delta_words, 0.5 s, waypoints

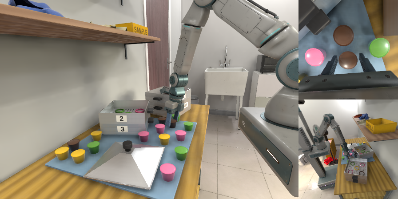R 104 344 793, -13 99 10, 65 1 76, 60. Camera 382, -1 27 96, 100 4 0

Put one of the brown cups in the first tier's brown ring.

R right 2 up 24 away 1 close 14
